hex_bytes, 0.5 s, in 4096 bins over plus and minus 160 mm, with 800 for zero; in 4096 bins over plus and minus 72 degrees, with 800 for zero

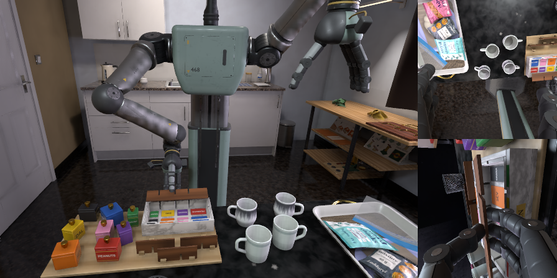R -122 478 735, 11 47 -88, -6 88 46, 0, tips 0 -11 144, 23 6 146, 0 6 146, -23 6 146. L 276 67 558, 0 100 0, -100 0 4, 126, tips 0 76 145, 23 -74 147, 0 -74 147, -23 -74 147. Base. Camera 1322, 1 35 94, 100 -2 0

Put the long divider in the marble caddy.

7FD79582A800800800FFF800800800800800800800800800800800800800800800800800800000800800800800800800800800800800800800800800800
